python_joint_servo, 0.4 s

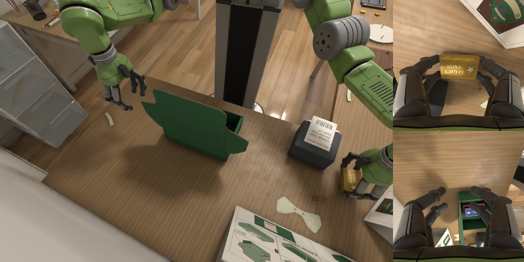R joints 3 -6 82 36 128 146 -52, 533 -198 986, -1 10 -99, -99 13 2, 45, tips 18 -31 147, 18 30 146, -18 30 146, -18 -31 147. L joints 37 12 45 35 143 114 -67, 483 503 837, 0 -1 -100, 99 14 0, 70, tips 18 45 147, 18 -41 146, -18 -42 147, -18 43 147. Torso joints 748. Base. Camera 830 181 1463, -46 -25 -85, -39 92 -6
right.servo_j([0.061, -0.105, 1.424, 0.622, 2.234, 2.542, -0.911])
right.gripper.move(0.045)
right.move_thumb(0.018, -0.031, 0.147)
right.move_index(0.018, 0.030, 0.146)
right.move_middle(-0.018, 0.030, 0.146)
right.move_ring(-0.018, -0.031, 0.147)
left.servo_j([0.652, 0.214, 0.793, 0.616, 2.493, 1.985, -1.163])
left.gripper.move(0.070)
left.move_thumb(0.018, 0.045, 0.147)
left.move_index(0.018, -0.041, 0.146)
left.move_middle(-0.018, -0.042, 0.147)
left.move_ring(-0.018, 0.043, 0.147)
torso.move(0.748)
base.move(0.000, 0.000, 0.000)

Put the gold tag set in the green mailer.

right.servo_j([0.060, -0.103, 1.423, 0.621, 2.235, 2.542, -0.910])
right.move_thumb(0.018, -0.030, 0.147)
right.move_ring(-0.018, -0.031, 0.146)
left.servo_j([0.652, 0.178, 1.015, 0.598, 2.336, 2.252, -1.319])
left.gripper.move(0.055)
left.move_thumb(0.018, 0.038, 0.147)
left.move_index(0.018, -0.025, 0.145)
left.move_middle(-0.018, -0.025, 0.145)
left.move_ring(-0.018, 0.024, 0.145)
